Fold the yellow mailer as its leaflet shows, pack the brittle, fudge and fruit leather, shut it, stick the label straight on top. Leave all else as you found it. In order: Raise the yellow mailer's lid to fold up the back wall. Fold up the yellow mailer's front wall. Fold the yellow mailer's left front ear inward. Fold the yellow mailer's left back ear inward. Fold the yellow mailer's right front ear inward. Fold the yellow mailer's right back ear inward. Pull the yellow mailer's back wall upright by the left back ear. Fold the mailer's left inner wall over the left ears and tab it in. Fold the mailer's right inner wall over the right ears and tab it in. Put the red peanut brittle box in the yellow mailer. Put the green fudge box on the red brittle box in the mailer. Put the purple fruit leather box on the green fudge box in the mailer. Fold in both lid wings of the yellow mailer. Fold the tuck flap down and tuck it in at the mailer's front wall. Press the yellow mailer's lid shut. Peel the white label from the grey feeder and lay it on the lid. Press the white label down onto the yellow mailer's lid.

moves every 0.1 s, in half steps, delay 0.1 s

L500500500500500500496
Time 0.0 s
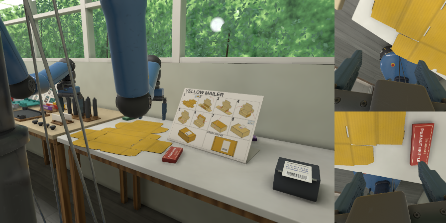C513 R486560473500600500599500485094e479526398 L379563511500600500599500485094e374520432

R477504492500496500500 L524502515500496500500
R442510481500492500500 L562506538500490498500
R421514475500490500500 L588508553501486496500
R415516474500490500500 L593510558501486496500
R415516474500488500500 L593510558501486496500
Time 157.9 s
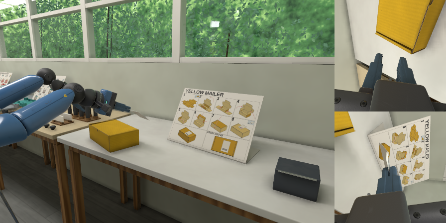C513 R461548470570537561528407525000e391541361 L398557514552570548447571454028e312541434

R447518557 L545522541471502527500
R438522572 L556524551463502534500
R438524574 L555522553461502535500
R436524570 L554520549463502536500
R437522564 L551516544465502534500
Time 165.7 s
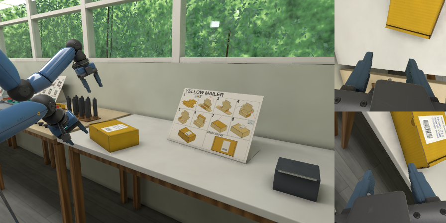C513 R411576457515571569570443543060e386539338 L404536534533593518431537438059e345530474

done
